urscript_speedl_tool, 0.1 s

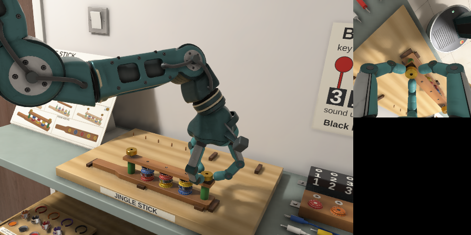R 77 326 562, -5 100 0, -99 -5 9, 31, tips 0 -24 136, 20 12 136, -20 12 136. Base. Camera 414, 2 33 95, 100 -5 0

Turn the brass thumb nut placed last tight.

speedl(in_tool([0.000, -0.009, -0.001, 0.05, 0.02, -0.38]), a=5)
rq_move(202)
set_thumb([0.000, 0.000, 0.000])
set_index([0.000, 0.000, 0.000])
set_middle([0.000, 0.000, 0.000])
set_base([0.000, 0.000, 0.00])
